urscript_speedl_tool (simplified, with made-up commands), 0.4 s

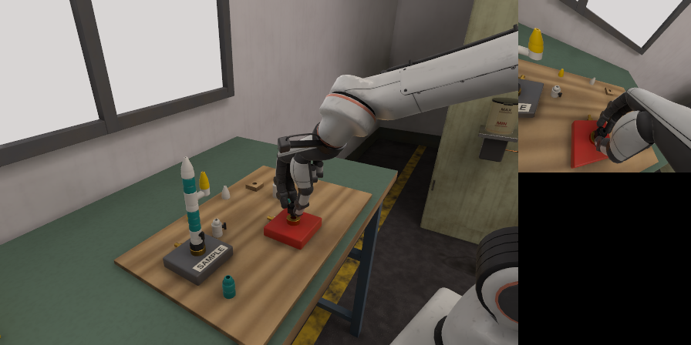R 72 382 619, -2 100 1, -37 -1 93, 18, tips 21 48 176, 35 89 178, 8 86 176, -14 61 80, -31 59 73. Camera 1290, -1 43 90, 100 2 0

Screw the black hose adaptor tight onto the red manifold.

speedl(in_tool([-0.001, 0.001, 0.018, 0.00, 0.00, 0.00]), a=5)
rq_move(250)
set_thumb([-0.003, -0.022, 0.009])
set_index([0.002, 0.006, 0.002])
set_middle([0.001, 0.012, 0.006])
set_ring([0.000, 0.000, 0.000])
set_little([-0.001, 0.003, -0.003])
